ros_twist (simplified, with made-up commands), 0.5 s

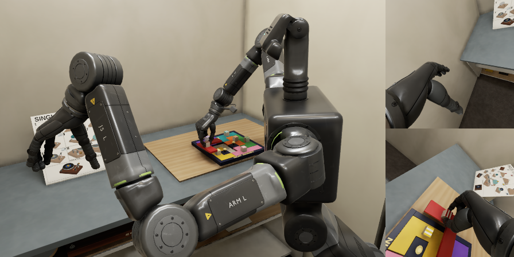R 320 -420 98, 0 -1 -100, 76 65 -1, 8, tips 16 30 124, 16 62 125, 7 45 63, -10 42 56, -22 42 51. L 514 313 381, 0 0 -100, -100 0 0, 96, tips 15 12 123, 21 -106 124, 4 -106 125, -13 -107 122, -28 -104 102. Base. Camera 146 824 680, 17 -91 -38, -98 -17 -4

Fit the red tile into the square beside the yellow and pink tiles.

right_twist: {linear: {x: -0.029, y: -0.104, z: 0.001}, angular: {x: -0.02, y: 0.00, z: -1.54}}
right_gripper: {position: 0.000}
right_thumb: {thumb_x: 0.000, thumb_y: 0.000, thumb_z: 0.000}
right_index: {index_x: 0.000, index_y: 0.000, index_z: 0.000}
right_middle: {middle_x: 0.000, middle_y: 0.000, middle_z: 0.000}
right_ring: {ring_x: 0.000, ring_y: 0.000, ring_z: 0.000}
right_little: {little_x: 0.000, little_y: 0.000, little_z: 0.000}
left_twist: {linear: {x: -0.001, y: 0.000, z: 0.000}, angular: {x: 0.00, y: 0.00, z: 0.00}}
left_gripper: {position: 0.096}
left_thumb: {thumb_x: 0.000, thumb_y: 0.000, thumb_z: 0.000}
left_index: {index_x: 0.000, index_y: 0.000, index_z: 0.000}
left_middle: {middle_x: 0.000, middle_y: 0.000, middle_z: 0.000}
left_ring: {ring_x: 0.000, ring_y: 0.000, ring_z: 0.000}
left_little: {little_x: 0.000, little_y: 0.000, little_z: 0.000}
cmd_vel: {linear: {x: 0.000, y: 0.000}, angular: {z: 0.000}}
